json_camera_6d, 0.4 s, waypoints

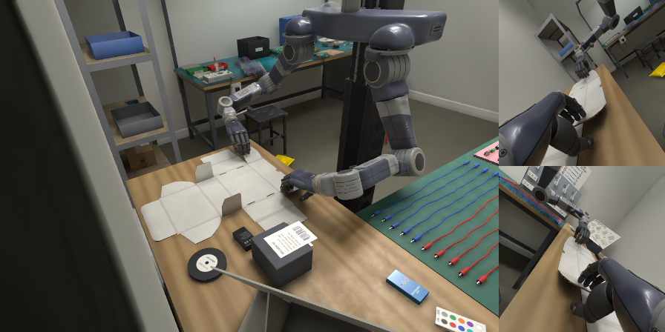R -18 -63 1236, 22 97 14, 29 8 -95, 36, tips 16 21 124, 21 73 125, 4 73 125, -12 73 122, -28 75 109. L 157 88 975, -21 60 77, 62 69 -37, 36, tips 15 -21 124, 21 -72 126, 4 -73 125, -12 -73 122, -27 -75 109. Base. Camera 637, -7 -84 -54
{"right": {"position": [-0.018, -0.063, 1.236], "rotation": [0.933, -0.248, 0.260, 0.287, 0.077, -0.955], "gripper": 0.036, "thumb": [0.016, 0.021, 0.124], "index": [0.021, 0.073, 0.125], "middle": [0.004, 0.073, 0.125], "ring": [-0.012, 0.073, 0.122], "little": [-0.028, 0.075, 0.109]}, "left": {"position": [0.157, 0.088, 0.975], "rotation": [0.760, -0.397, 0.515, 0.616, 0.693, -0.374], "gripper": 0.036, "thumb": [0.015, -0.021, 0.124], "index": [0.021, -0.072, 0.126], "middle": [0.004, -0.073, 0.125], "ring": [-0.012, -0.073, 0.122], "little": [-0.027, -0.075, 0.109]}, "base": [0.000, 0.000, 0.000]}

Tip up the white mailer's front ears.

{"right": {"position": [-0.014, -0.059, 1.230], "rotation": [0.933, -0.248, 0.260, 0.287, 0.077, -0.955], "gripper": 0.036, "thumb": [0.016, 0.022, 0.124], "index": [0.021, 0.073, 0.125], "middle": [0.004, 0.073, 0.125], "ring": [-0.012, 0.073, 0.122], "little": [-0.028, 0.075, 0.109]}, "left": {"position": [0.152, 0.083, 0.982], "rotation": [0.759, -0.397, 0.516, 0.616, 0.694, -0.373], "gripper": 0.036, "thumb": [0.016, -0.022, 0.125], "index": [0.021, -0.073, 0.125], "middle": [0.004, -0.073, 0.125], "ring": [-0.012, -0.073, 0.122], "little": [-0.027, -0.075, 0.109]}, "base": [0.000, 0.000, 0.000]}
